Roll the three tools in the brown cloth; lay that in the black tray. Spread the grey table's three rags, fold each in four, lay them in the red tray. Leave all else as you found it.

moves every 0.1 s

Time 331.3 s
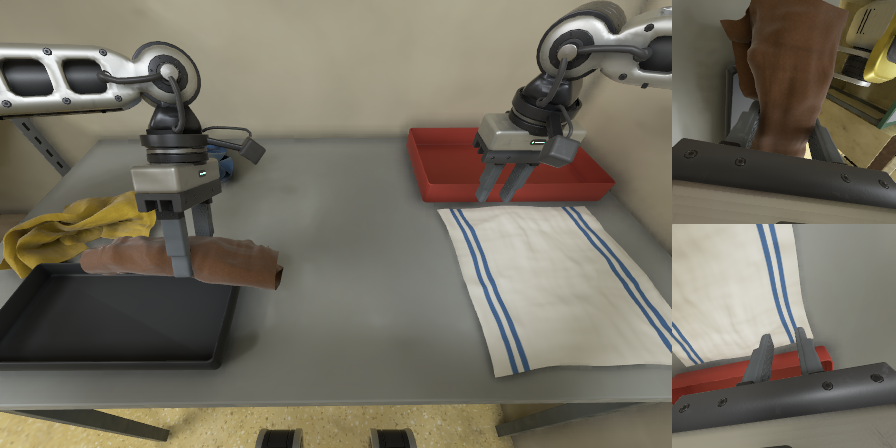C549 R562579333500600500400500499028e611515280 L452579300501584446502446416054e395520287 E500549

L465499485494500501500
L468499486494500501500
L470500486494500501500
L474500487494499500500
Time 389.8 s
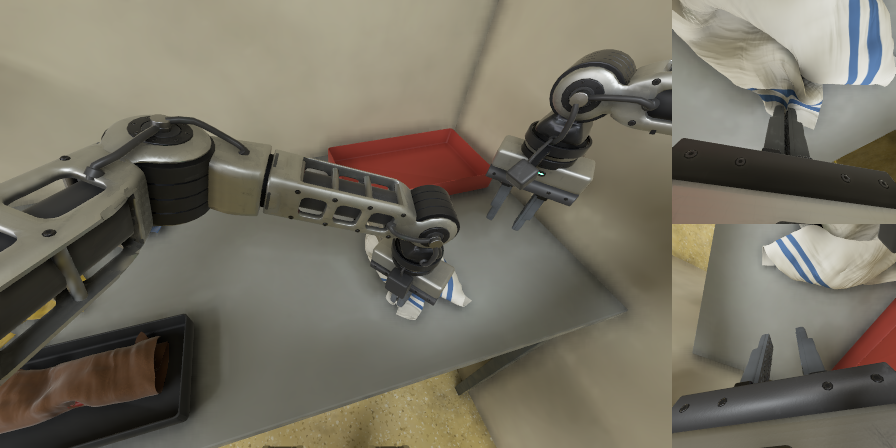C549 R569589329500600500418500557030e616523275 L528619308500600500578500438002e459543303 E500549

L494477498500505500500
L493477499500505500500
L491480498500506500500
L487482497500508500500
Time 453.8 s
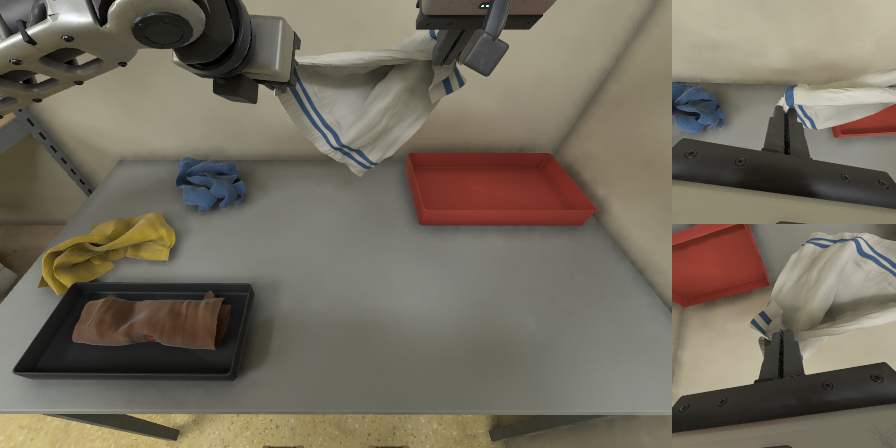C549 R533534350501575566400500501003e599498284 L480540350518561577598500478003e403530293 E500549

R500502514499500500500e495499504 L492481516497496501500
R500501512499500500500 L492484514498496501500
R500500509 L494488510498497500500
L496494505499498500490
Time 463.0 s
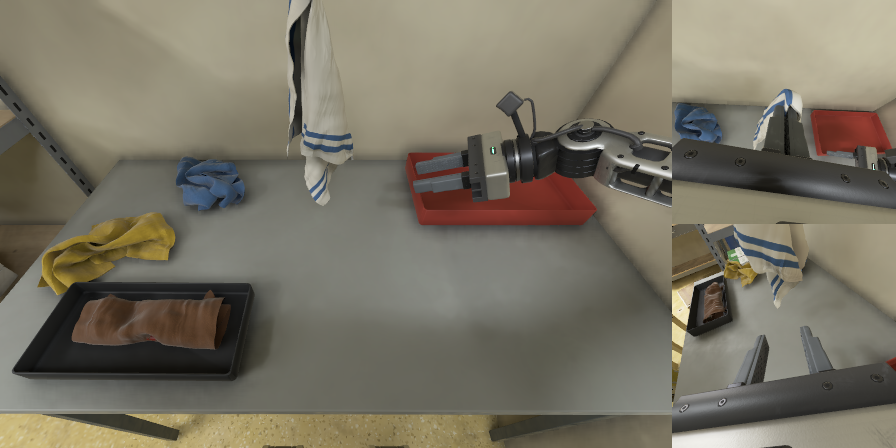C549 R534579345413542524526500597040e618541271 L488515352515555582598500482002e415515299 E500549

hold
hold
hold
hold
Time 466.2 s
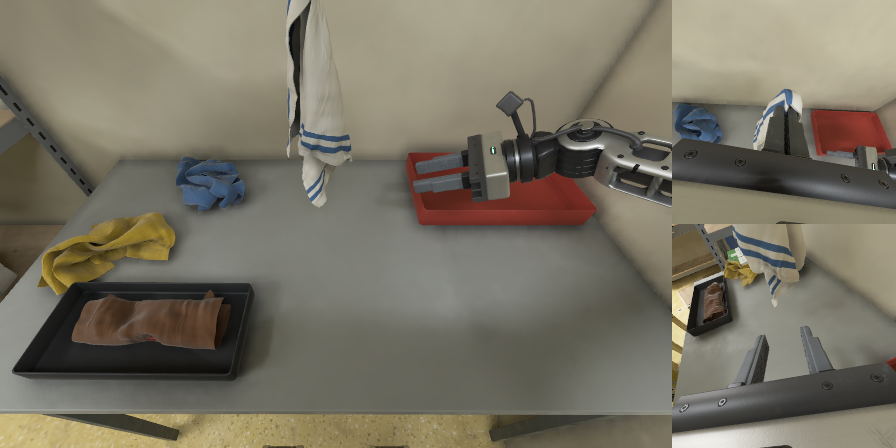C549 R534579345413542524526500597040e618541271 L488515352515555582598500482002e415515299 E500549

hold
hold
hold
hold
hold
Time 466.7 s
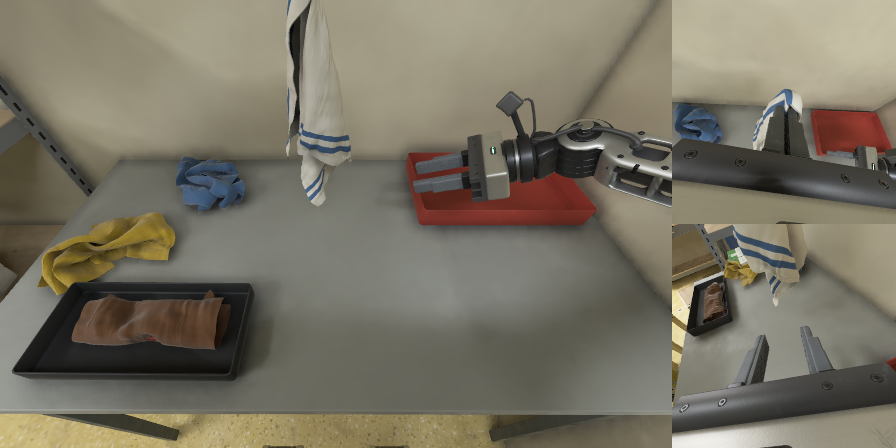C549 R534579345413542524526500597040e618541271 L488515352515555582598500482002e415515299 E500549

hold
hold
hold
hold
hold
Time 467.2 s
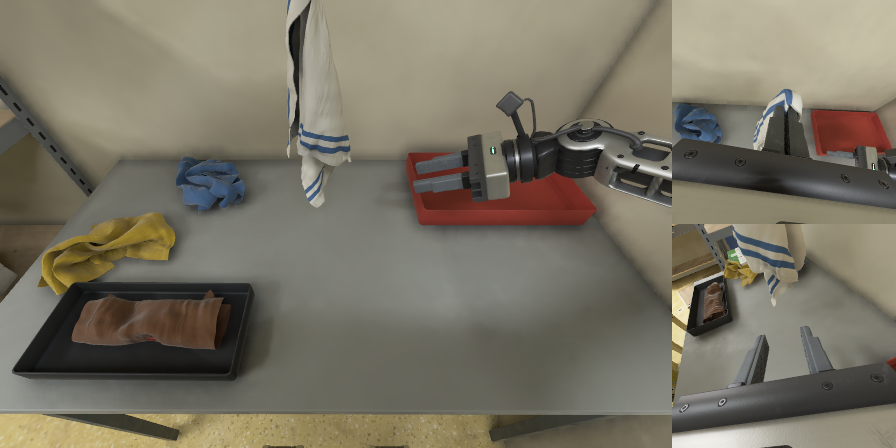C549 R534579345413542524526500597040e618541271 L488515352515555582598500482002e415515299 E500549

R497499495498503497500
R494499490496506494500
R491497487496508492500 L500499500
R491498485495510490497
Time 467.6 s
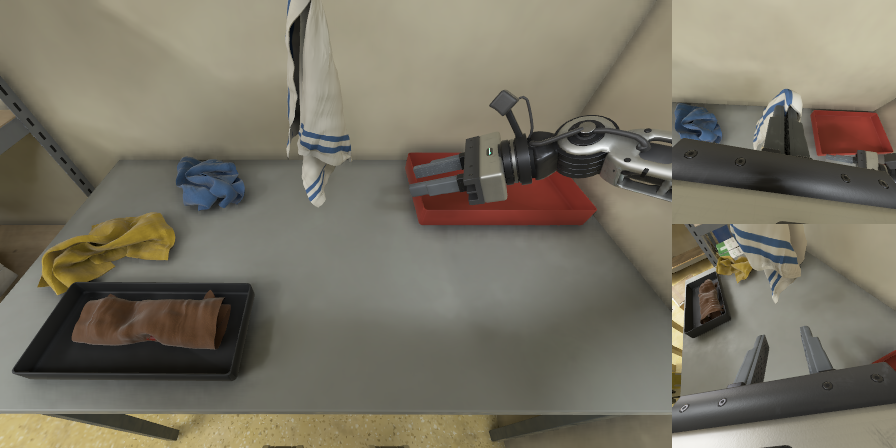C549 R532579342418550528533502594040e620536270 L488515353515555582598500482002e415515299 E500549

R489497483495511489500
R488496483495512490500e496461505
R488496485495512491500
R489497487495512492500
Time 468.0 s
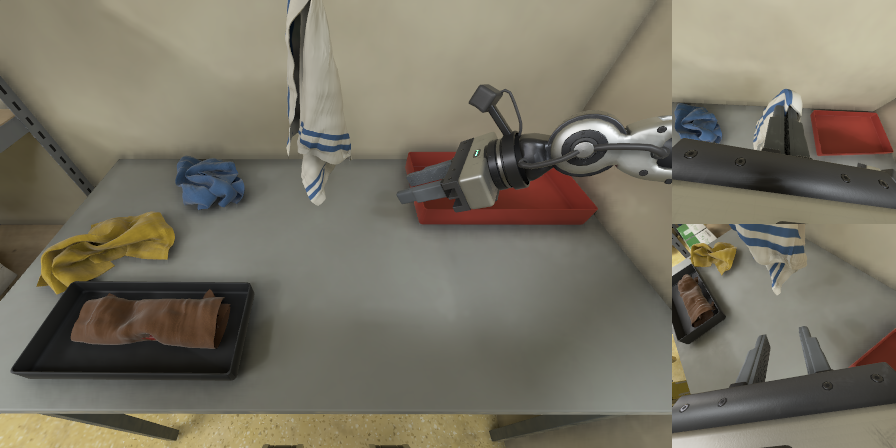C549 R527576335432563537548502587037e619521272 L489515353515555582598500482002e416515299 E500549

R488497490496513493500e489479512
R486496493497515493497
R483494497497516494500
R479492500498516496500
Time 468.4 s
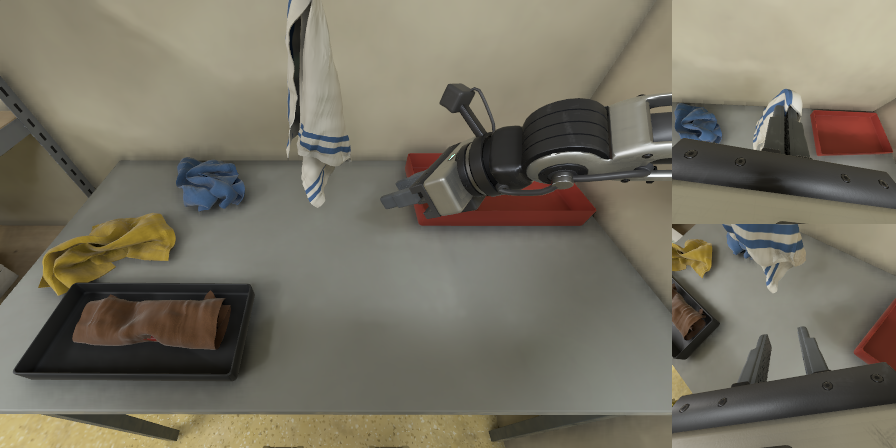C549 R521576331447571546565500576034e613515278 L489516353515555582598500482002e415515299 E500549

R475490501499516498500
R471488500499516499497e465491530 L500500500
R467486500499516500500e459486530
R465485501500517500500
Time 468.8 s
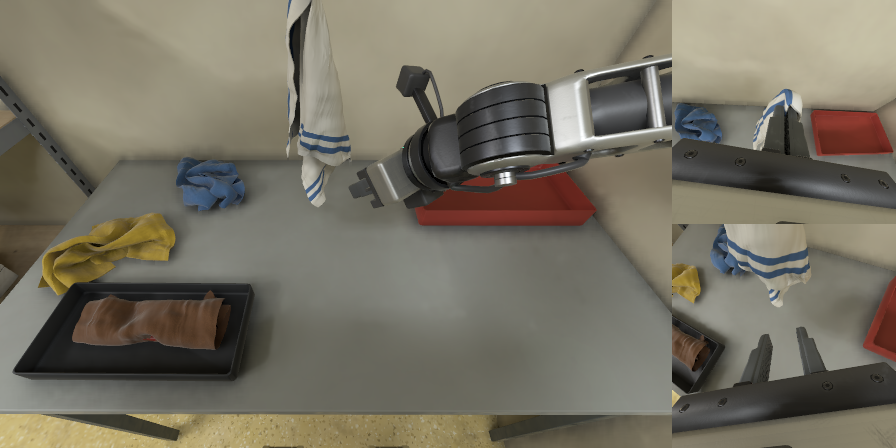C549 R508571331460573555581499559031e599511290 L489516353515555582598500482002e415515299 E500549

R466487501501517501500
R467488500501516501500
R470490500501515502500
R473493500502513501500
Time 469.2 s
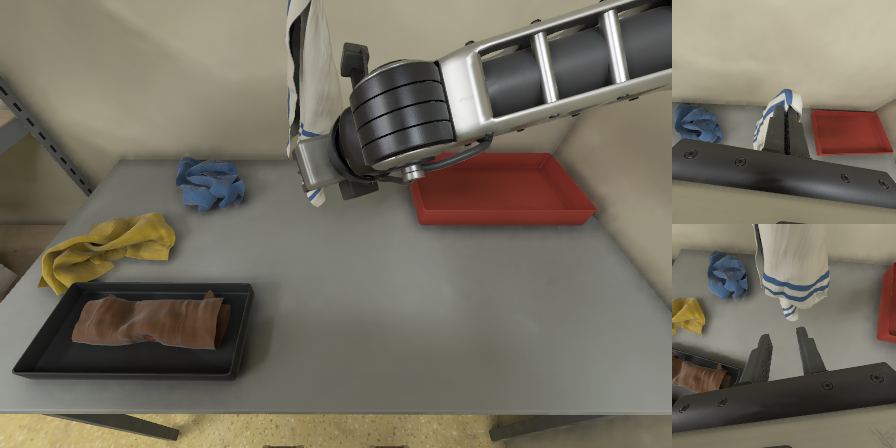C549 R494565331473572564592500538031e579508300 L489515353515555582598500482002e415515299 E500549

R478496503502512501500e462495509
R482497506503512501500e465496506
R485499512503511501500e469498504
R486500517503510500500e472502504
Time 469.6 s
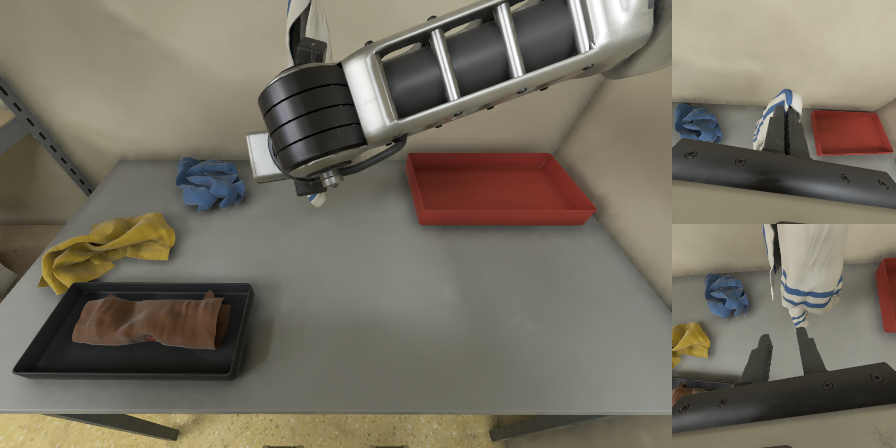C549 R486564334484569571598500522031e564507303 L489515353515555582598500482002e415515299 E500549

R487499522503510500500
R488499523504509501500
R490500521504508501500
R492500517503506501500
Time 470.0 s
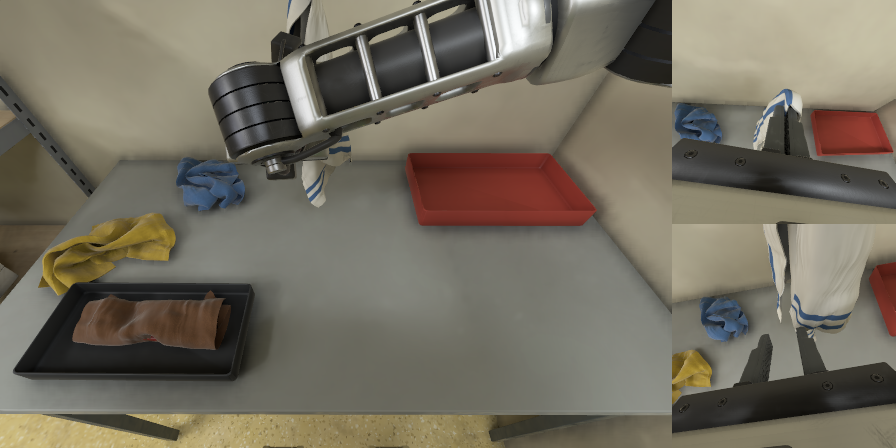C549 R481564343494565575600500508031e554509304 L489516353515555582598500482002e415515299 E500549

R495500511502504500500
hold
R500499501500500500500
hold
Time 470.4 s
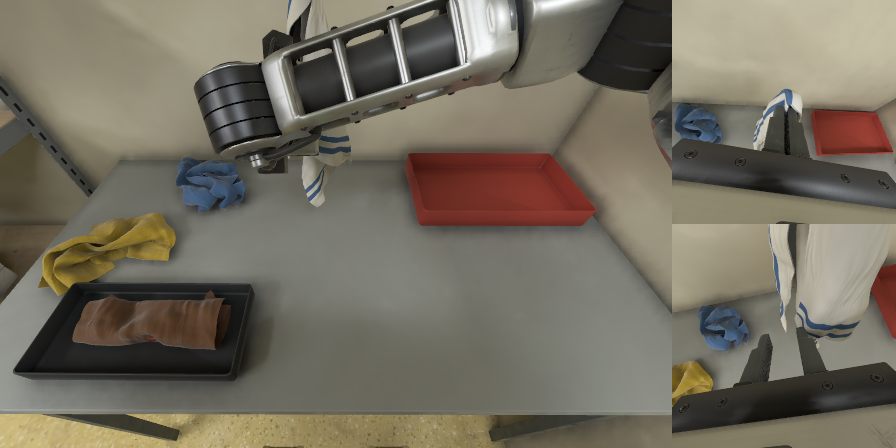C549 R480564346497564577600500505031e551510304 L489516353515555582598500482002e415515299 E500549

hold
hold
hold
hold
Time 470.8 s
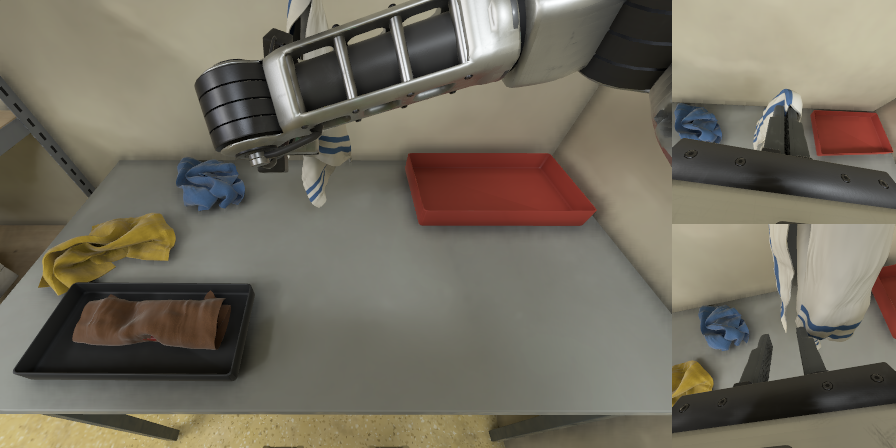C549 R480564346496564577600500505031e551510304 L489516353515555582598500482002e415515299 E500549

R500505507500500500497
R499510513
R498514518
R498515519
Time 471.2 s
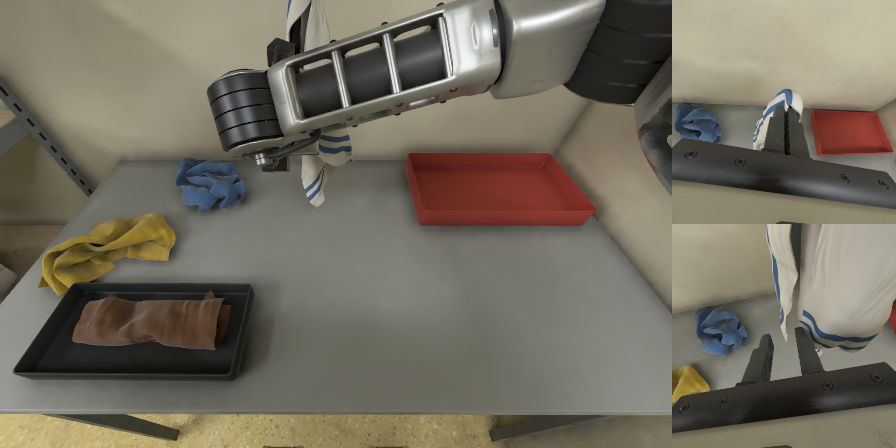C549 R479568352497564576600500505028e551513305 L488516353515555582598500482002e415515299 E500549

R498513516
R499509512500500500484
R499505507
R500502503
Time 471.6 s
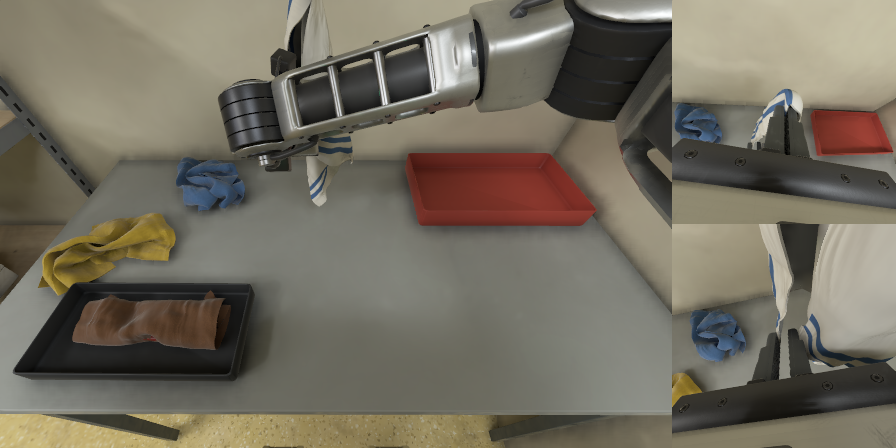C549 R479572356497564576600500505012e549516305 L489516353515555582598500482002e415515299 E500549

hold
hold
R500500500500500500488
hold
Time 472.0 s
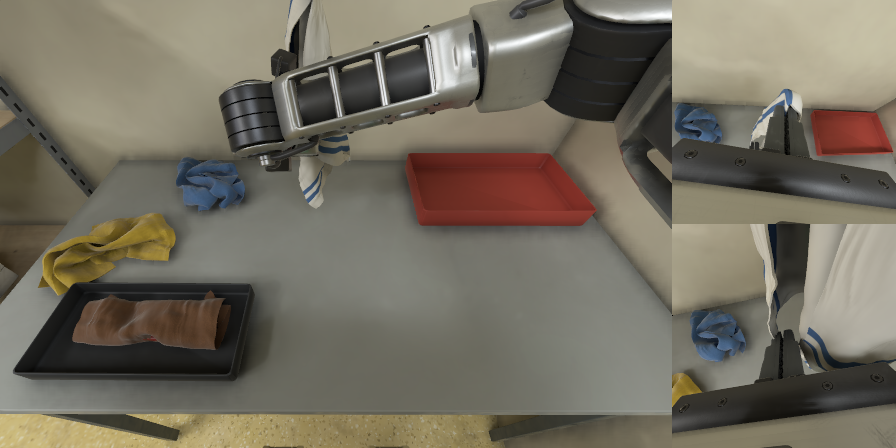C549 R479572357497564576600500505002e549516305 L489516353515555582598500482002e415515299 E500549

R500501501
hold
hold
hold
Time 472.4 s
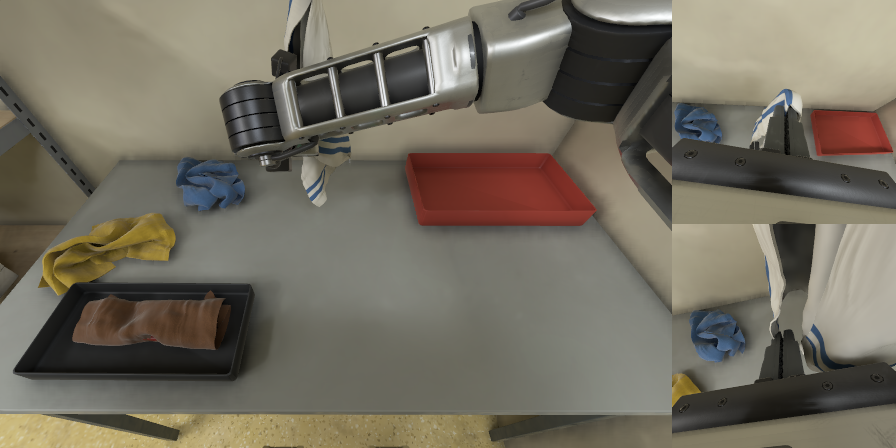C549 R479572357497564576600500505002e549516305 L489516353515555582598500482002e415515299 E500549

hold
hold
hold
hold
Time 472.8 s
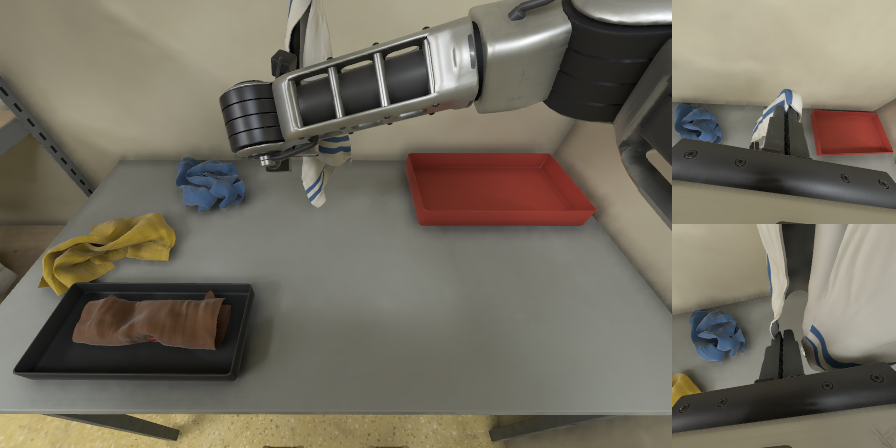C549 R479572357497564576600500505002e549516306 L489516353515555582598500482002e415515299 E500549

hold
hold
hold
hold
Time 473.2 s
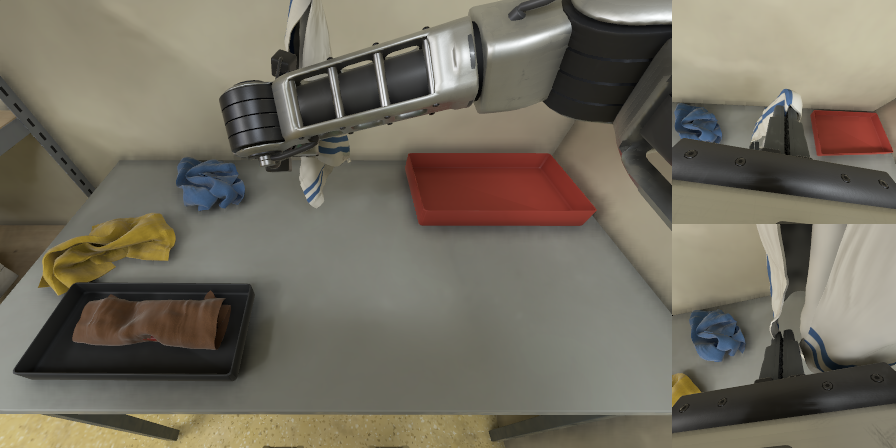C549 R479572357497564576600500505002e549516306 L489516353515555582598500482002e415515299 E500549

hold
hold
hold
hold
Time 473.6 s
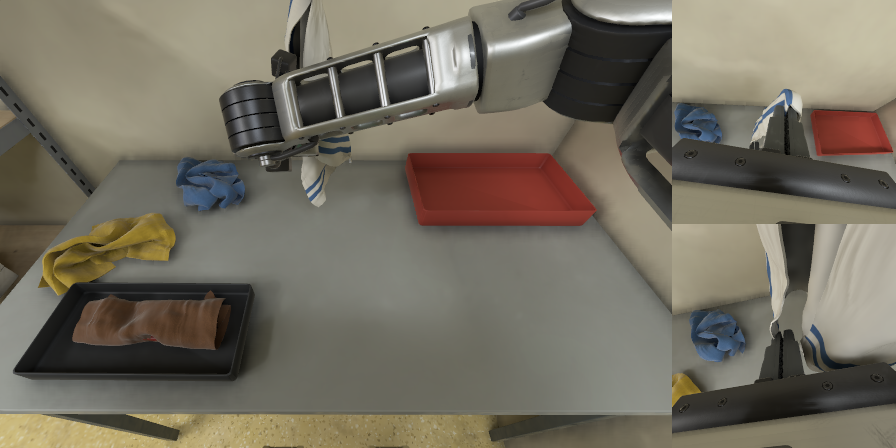C549 R479572357497564576600500505002e549516306 L489516353515555582598500482002e415515299 E500549

hold
hold
hold
R500496496
R500492491
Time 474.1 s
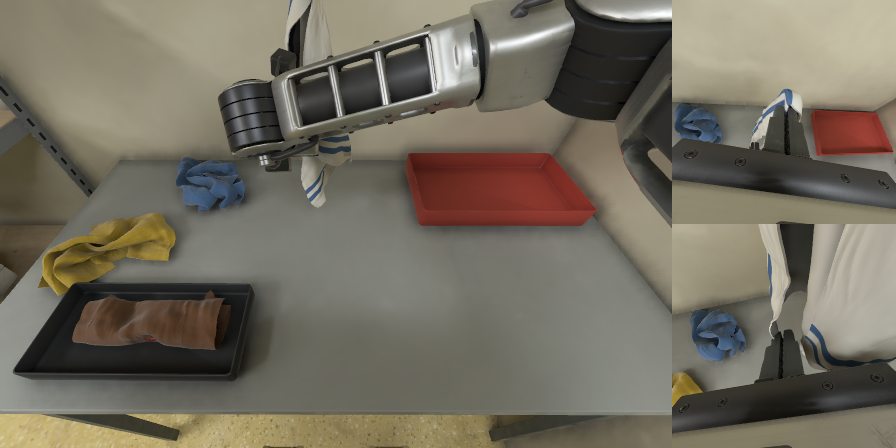C549 R479571355496564576600500505002e549516305 L489516353515555582598500482002e415515299 E500549

R501489487
R501488485e502487497
R501488486e501488497
R500490488
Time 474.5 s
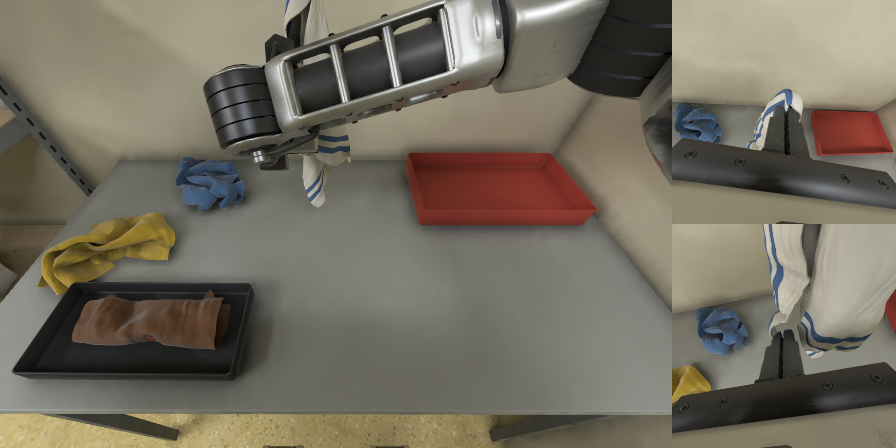C549 R479566350497564576600500505002e550511305 L488515353515555582598500482002e415515299 E500549

R500494494
R500498498
hold
hold
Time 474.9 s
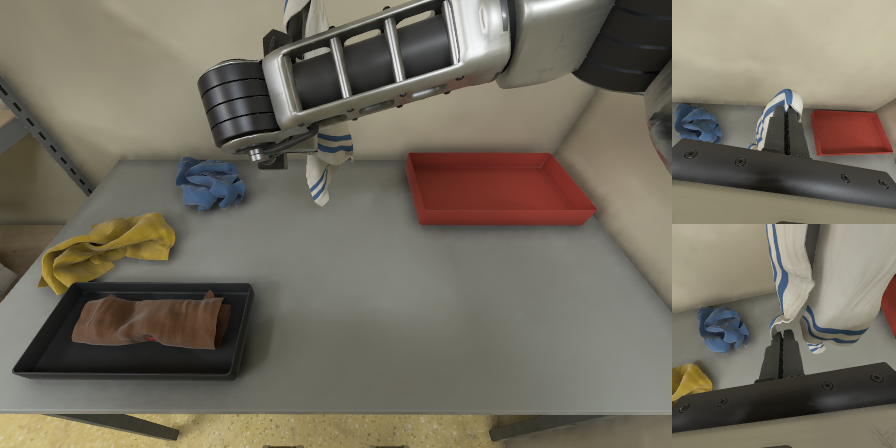C549 R479565349497564576600500505002e550510304 L489515353515555582598500482002e415515299 E500549

hold
hold
hold
hold
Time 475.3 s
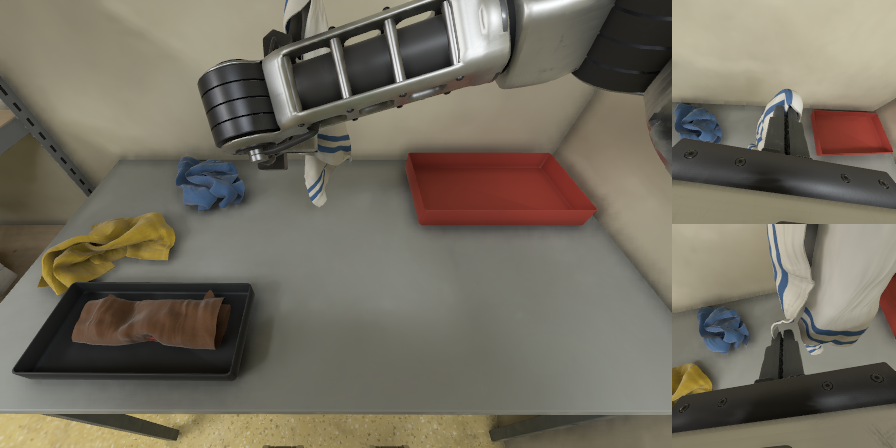C549 R479565349497564576600500505002e550510304 L489515353515555582598500482002e415515299 E500549

R505498496500499500500 L499500501
R510496491499498500500 L498500503
R514494488499497500500 L498500505
R516494486498497500500 L498500505
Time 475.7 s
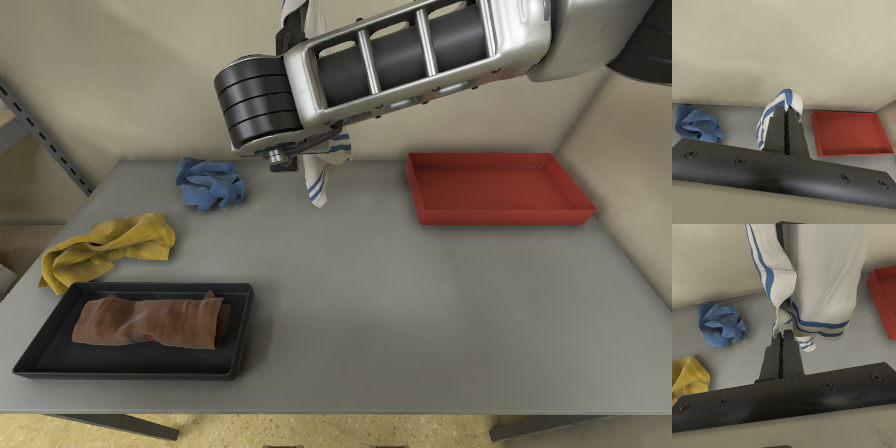C549 R483563345494565576600500508002e555509304 L488515354515555582598500482002e415516299 E500549

R518493485498497500500 L497500505
R519492486499496500500 L496500505
R519492489499497500500 L496500505
R520492493499498500500 L497500504
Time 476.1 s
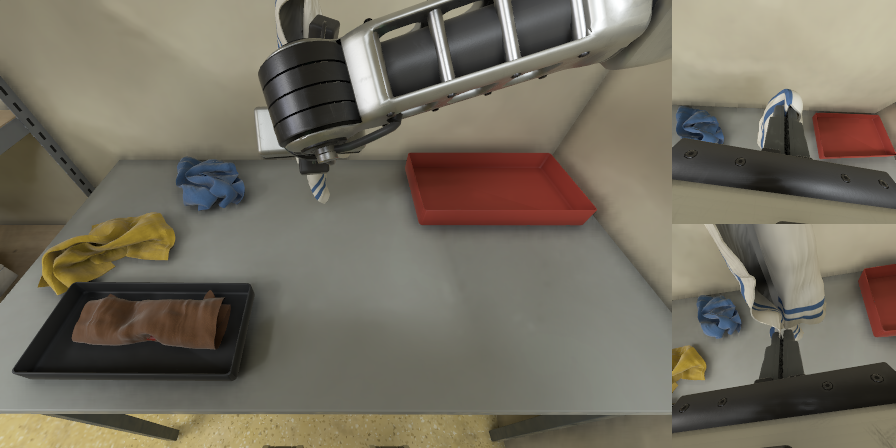C549 R491560339490567574599500513002e565506303 L486515356515555582598500482002e414516298 E500549

R521492497499498499500 L496501503
R523492499e525493492 L496501502
R525492501500499500500e527493490 L496502501
R527491502500499500500 L495503501499500500500
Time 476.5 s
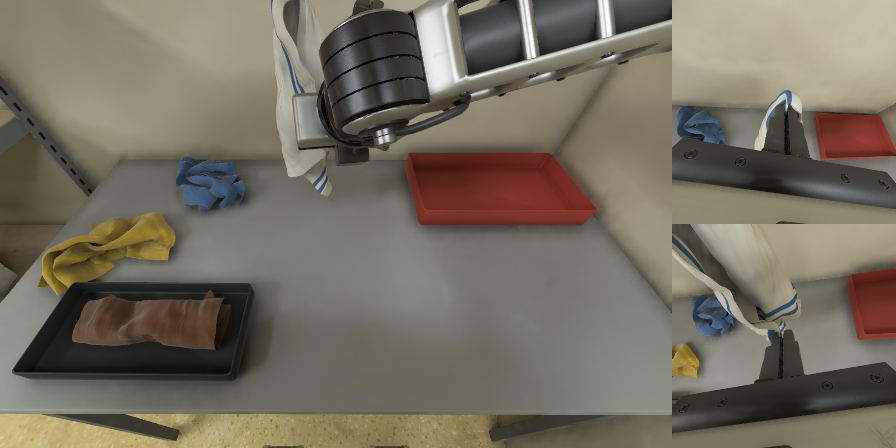C549 R502556339489567574599500515002e576503299 L485516357515555582598500482002e413517298 E500549

R528491502500499500500 L494504501
R528490503500499500500 L494504501499500500500
R529490503 L495505501499500500500
R529490503 L495506501498499500500
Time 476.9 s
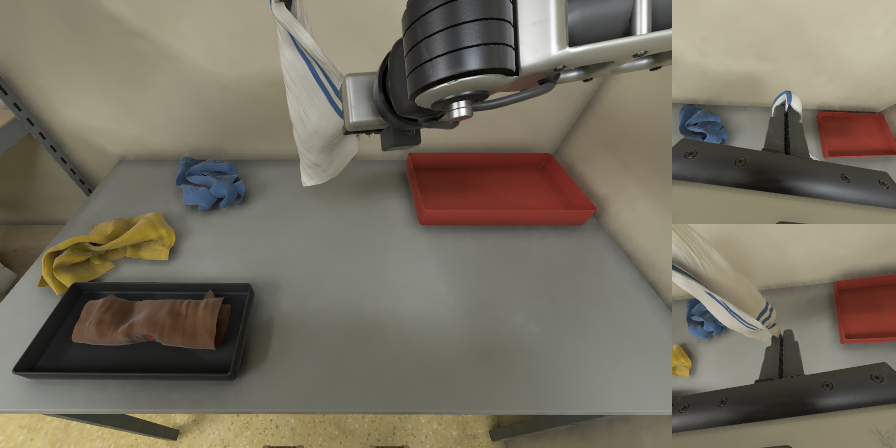C549 R514552340488567573599500516002e590503294 L482518357515556581598500482002e411518297 E500549

R527490503500499500500e526498483 L495507501
R525490504 L495507501498500500500
R523490504 L495507500
R520489505 L496507500498500501500
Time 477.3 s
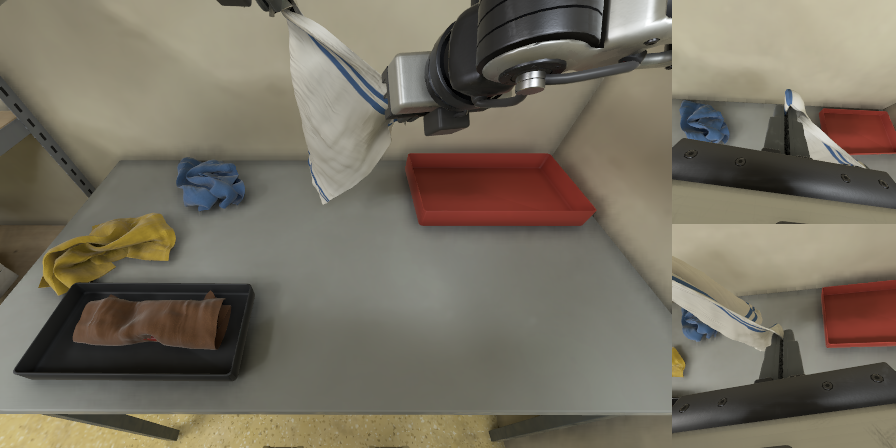C549 R524548342488567573599500517002e600504287 L480522357515558580598500482002e409520297 E500549

R518488507 L496507500
R516488508 L496509499498500500500
R515487510501500500500 L497512498498500500500
R514486512 L497513498498500500500
